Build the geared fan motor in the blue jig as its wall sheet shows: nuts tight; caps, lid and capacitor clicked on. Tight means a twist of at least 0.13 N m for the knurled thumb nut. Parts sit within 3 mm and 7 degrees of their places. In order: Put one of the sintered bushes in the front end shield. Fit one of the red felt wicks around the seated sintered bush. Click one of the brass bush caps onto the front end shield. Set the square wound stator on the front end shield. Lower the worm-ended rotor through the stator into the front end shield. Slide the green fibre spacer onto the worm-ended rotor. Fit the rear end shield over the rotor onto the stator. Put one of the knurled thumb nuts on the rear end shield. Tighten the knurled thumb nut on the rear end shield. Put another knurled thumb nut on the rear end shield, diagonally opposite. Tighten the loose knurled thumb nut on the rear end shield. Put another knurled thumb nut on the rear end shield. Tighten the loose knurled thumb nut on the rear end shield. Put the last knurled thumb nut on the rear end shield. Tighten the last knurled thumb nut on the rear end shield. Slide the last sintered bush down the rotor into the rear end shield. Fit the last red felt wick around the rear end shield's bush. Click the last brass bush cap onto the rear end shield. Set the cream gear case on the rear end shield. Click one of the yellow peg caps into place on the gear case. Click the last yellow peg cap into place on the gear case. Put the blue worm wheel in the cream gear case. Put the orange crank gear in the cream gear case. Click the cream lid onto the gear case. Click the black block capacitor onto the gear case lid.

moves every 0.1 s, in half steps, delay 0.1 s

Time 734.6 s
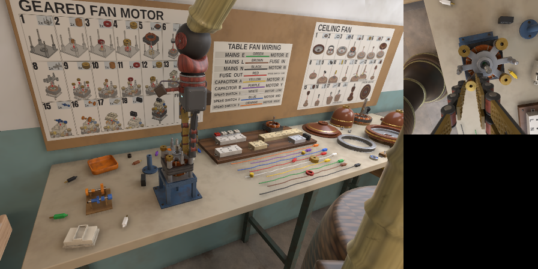C524 R496568387500600500481500598018e551423337

R501496498500584500507
R501496498500566500500
R501496498500538500500
hold
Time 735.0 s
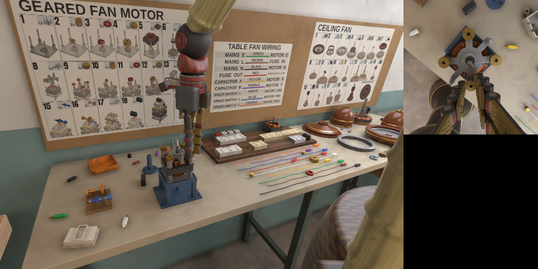C524 R496568387500600500540500592019e551423337

hold
hold
hold
hold
R503496497502476501500
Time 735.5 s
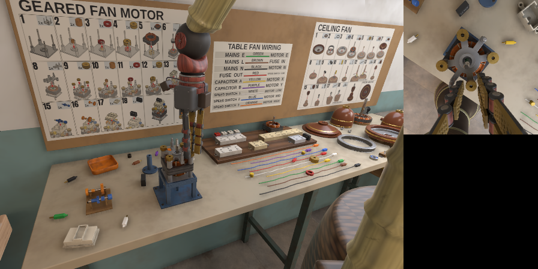C524 R496568387500600500545500589025e551423337

R503494497502450501500
R503492497500424500500
R503488499500408500500
R504488499500402500500
